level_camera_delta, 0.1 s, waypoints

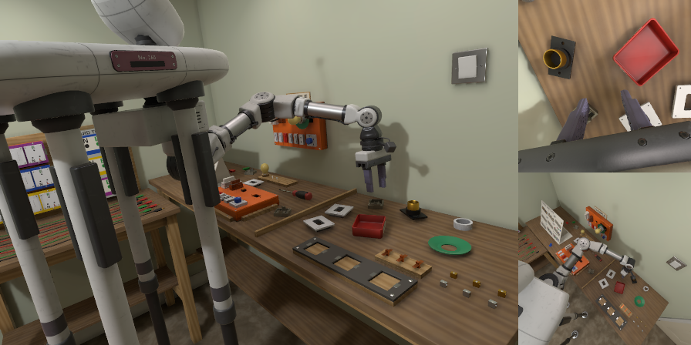R 335 356 968, 4 100 -8, -86 -1 -51, 48. Base. Camera 465, -3 26 96, 99 13 0

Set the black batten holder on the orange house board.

R587510476508495504500 B500500500
